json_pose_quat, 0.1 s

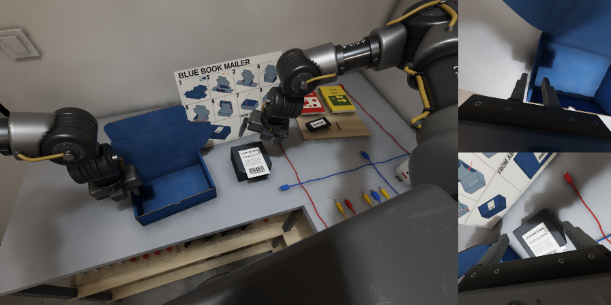R 511 -292 141, 33 5 -94, -49 -85 -21, 110. L 483 143 106, 16 1 -99, 3 -100 0, 30. Base. Camera 119 -27 670, 56 -23 -80, -37 -93 0
{"right": {"position": [0.511, -0.292, 0.141], "rotation": [0.069, -0.948, 0.269, -0.155], "gripper": 0.110}, "left": {"position": [0.483, 0.143, 0.106], "rotation": [0.002, -0.996, -0.015, -0.083], "gripper": 0.030}, "base": [0.000, 0.000, 0.000]}

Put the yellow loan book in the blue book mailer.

{"right": {"position": [0.531, -0.369, 0.138], "rotation": [0.097, -0.896, 0.374, -0.218]}, "left": {"position": [0.481, 0.141, 0.068], "rotation": [0.001, -0.995, -0.011, -0.096]}}
